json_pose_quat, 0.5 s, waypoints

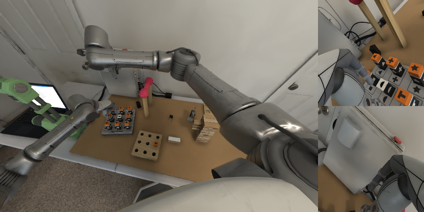R 734 43 364, 0 0 -100, 96 -29 0, 17, tips 15 27 134, 17 74 135, 7 47 80, -11 44 71. L 639 139 132, 2 0 -100, -69 72 -1, 17, tips 15 -27 134, 16 -75 135, 7 -47 78, -11 -44 71. Base. Head -18 48. Camera 132 -23 701, 63 -21 -74, -31 -95 0
{"right": {"position": [0.734, 0.043, 0.364], "rotation": [0.001, 0.802, 0.597, -0.002], "gripper": 0.017, "thumb": [0.015, 0.027, 0.134], "index": [0.017, 0.074, 0.135], "middle": [0.007, 0.047, 0.080], "ring": [-0.011, 0.044, 0.071]}, "left": {"position": [0.639, 0.139, 0.132], "rotation": [0.008, -0.373, 0.928, -0.004], "gripper": 0.017, "thumb": [0.015, -0.027, 0.134], "index": [0.016, -0.075, 0.135], "middle": [0.007, -0.047, 0.078], "ring": [-0.011, -0.044, 0.071]}, "base": [0.000, 0.000, 0.000], "head": [-0.314, 0.836]}

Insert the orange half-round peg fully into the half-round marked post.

{"right": {"position": [0.733, 0.043, 0.364], "gripper": 0.016, "index": [0.017, 0.073, 0.135], "middle": [0.007, 0.046, 0.079], "ring": [-0.011, 0.043, 0.071]}, "left": {"position": [0.584, 0.089, 0.136], "rotation": [0.002, -0.058, 0.998, -0.005], "gripper": 0.018, "thumb": [0.015, -0.028, 0.134], "index": [0.016, -0.074, 0.135], "middle": [0.007, -0.047, 0.080], "ring": [-0.011, -0.044, 0.070]}, "base": [0.000, 0.000, 0.001]}
